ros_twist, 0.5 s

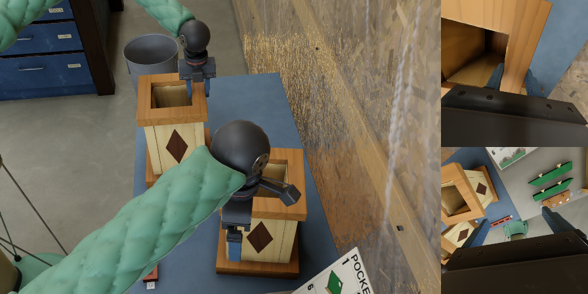R 870 -172 512, 0 0 -100, 0 -100 0, 110. L 691 426 318, 0 0 -100, 98 22 0, 43. Camera 901 -590 1175, -10 67 -73, 99 12 -2

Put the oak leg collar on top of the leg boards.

right_twist: {linear: {x: 0.001, y: 0.000, z: 0.000}, angular: {x: 0.00, y: 0.00, z: 0.00}}
right_gripper: {position: 0.110}
left_twist: {linear: {x: 0.000, y: -0.001, z: 0.009}, angular: {x: 0.00, y: -0.01, z: 0.00}}
left_gripper: {position: 0.064}
